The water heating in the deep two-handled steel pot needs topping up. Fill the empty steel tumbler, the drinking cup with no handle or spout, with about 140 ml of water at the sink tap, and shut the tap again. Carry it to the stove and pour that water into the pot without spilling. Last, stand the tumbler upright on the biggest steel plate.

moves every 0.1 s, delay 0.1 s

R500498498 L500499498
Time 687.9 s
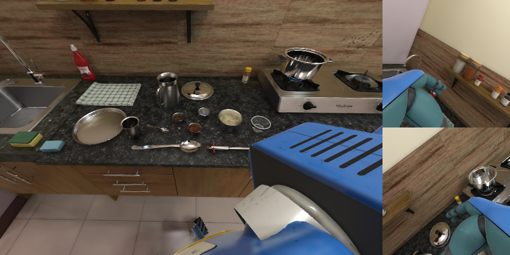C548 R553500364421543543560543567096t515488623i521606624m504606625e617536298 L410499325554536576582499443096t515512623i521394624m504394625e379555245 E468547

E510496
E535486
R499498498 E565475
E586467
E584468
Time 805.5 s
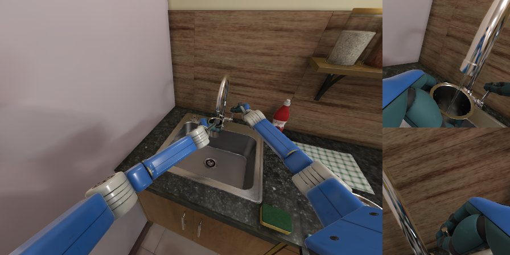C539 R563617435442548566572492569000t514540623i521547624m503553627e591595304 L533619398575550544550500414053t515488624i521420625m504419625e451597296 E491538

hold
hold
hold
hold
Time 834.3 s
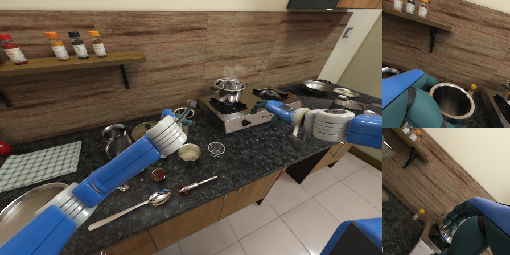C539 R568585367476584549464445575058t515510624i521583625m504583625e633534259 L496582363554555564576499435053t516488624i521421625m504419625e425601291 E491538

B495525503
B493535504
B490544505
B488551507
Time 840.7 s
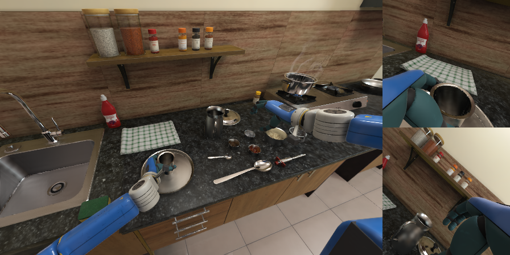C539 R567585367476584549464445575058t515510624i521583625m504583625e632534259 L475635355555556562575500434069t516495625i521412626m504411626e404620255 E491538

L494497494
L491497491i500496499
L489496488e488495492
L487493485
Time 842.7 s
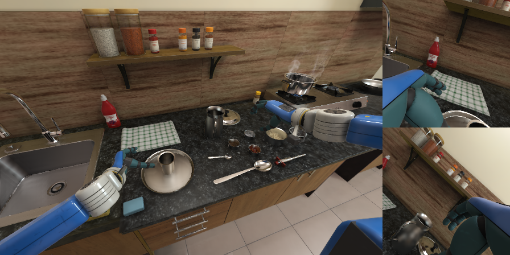C539 R568585367476584549464445575058t515510624i521583625m504583625e632534259 L455613343555556562575500434096t515512623i521394624m504394626e384605246 E491538

hold
hold
hold
hold
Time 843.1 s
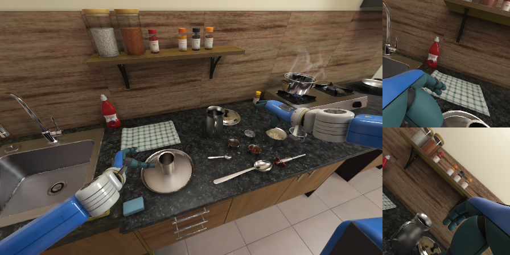C539 R568585367476584549464445575058t515510624i521583625m504583625e632534259 L455613343555556562575500434096t515512623i521394624m504394626e384605246 E491538

hold
hold
hold
hold
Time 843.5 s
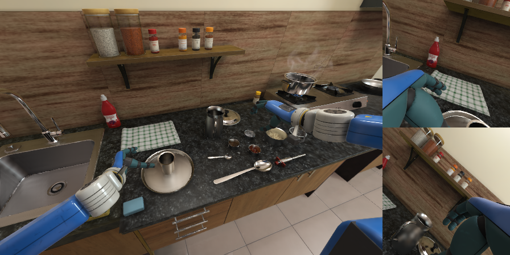C539 R568585367476584549464445575058t515510624i521583625m504583625e632534259 L455613343555556562575500434096t515512623i521394624m504394626e384605246 E491538

hold
hold
hold
hold
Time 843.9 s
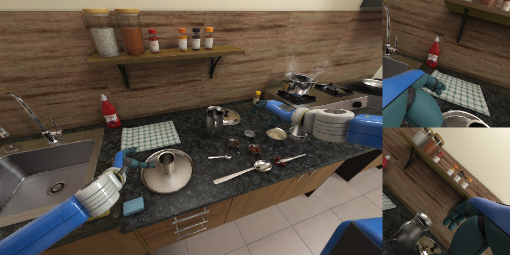C539 R568585367476584549464445575058t515510624i521583625m504583625e632534259 L455613343555556562575500434096t515512623i521394624m504394626e384605246 E491538

hold
hold
hold
hold
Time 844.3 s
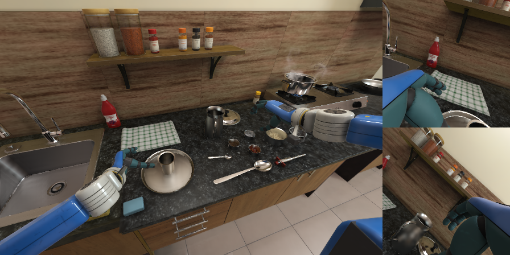C539 R568585367476584549464445575058t515510624i521583625m504583625e632534259 L455613343555556562575500434096t515512623i521394624m504394626e384605246 E491538

hold
hold
hold
hold
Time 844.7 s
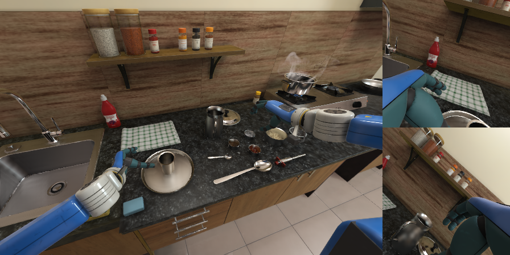C539 R568585367476584549464445575058t515510624i521583625m504583625e632534259 L455613343555556562575500434096t515512623i521394624m504394626e384605246 E491538

hold
hold
hold
hold
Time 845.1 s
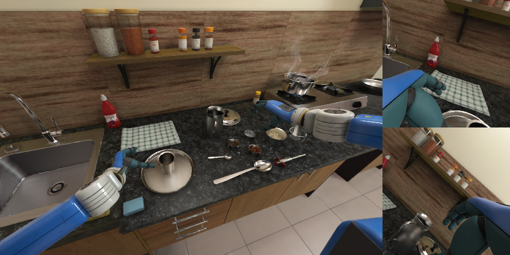C539 R568585367476584549464445575058t515510624i521583625m504583625e632534259 L455613343555556562575500434096t515512623i521394624m504394626e384605246 E491538

hold
hold
hold
hold
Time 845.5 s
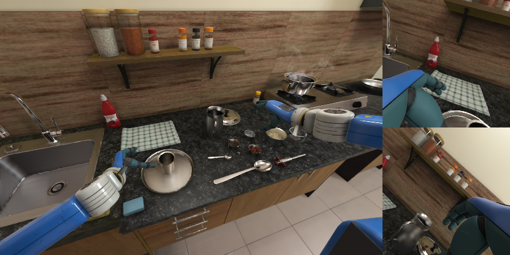C539 R568585367476584549464445575058t515510624i521583625m504583625e632534259 L455613343555556562575500434096t515512623i521394624m504394626e384605246 E491538

hold
hold
hold
hold
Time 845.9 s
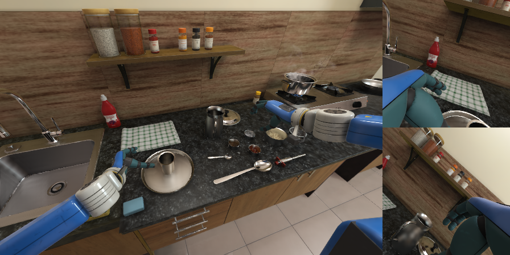C539 R568585367476584549464445575058t515510624i521583625m504583625e632534259 L455613343555556562575500434096t515512623i521394624m504394626e384605246 E491538

done
